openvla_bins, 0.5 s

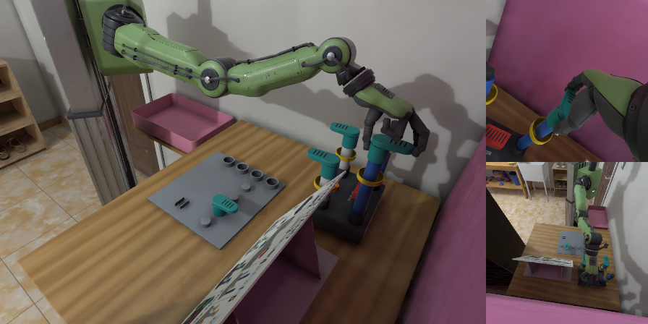R 311 -33 642, 15 90 40, 81 12 -58, 78, tips 15 -1 125, 24 91 126, 6 94 125, -10 43 56. Base. Camera 662, 0 -79 -61

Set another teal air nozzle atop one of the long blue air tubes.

127 130 130 128 128 129 168 128 128 128 128 128 128 128 128 128 128 128 128 128 128 128
